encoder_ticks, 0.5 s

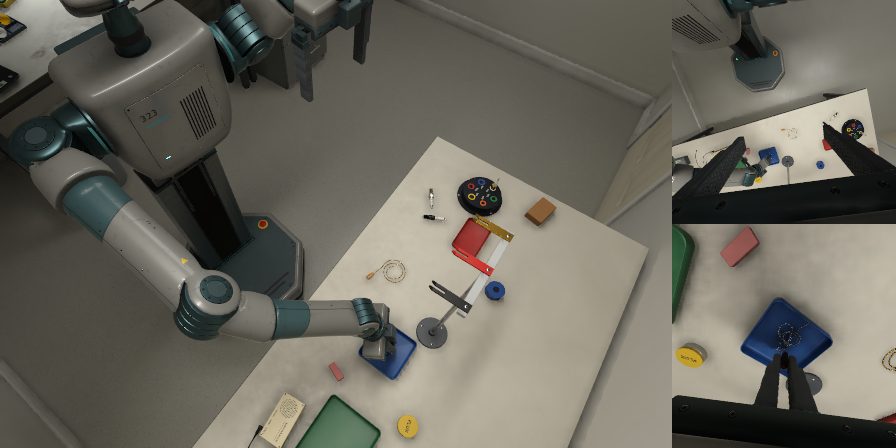R joints 82 0 -124 57 -89 36 -153, 758 68 62, 30 23 -93, -60 80 0, 12. L joints 151 46 -106 117 140 -98 68, 381 227 652, 0 0 -100, 0 100 0, 128. Torso joints 849. Camera 810 -200 1197, -33 33 -88, 71 70 0
2975,2047,635,2697,1031,2461,308,12,3767,2568,838,3377,3636,933,2827,128,849

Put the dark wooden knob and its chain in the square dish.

2919,2018,653,2596,1066,2479,230,10,3766,2568,838,3377,3636,934,2827,128,849
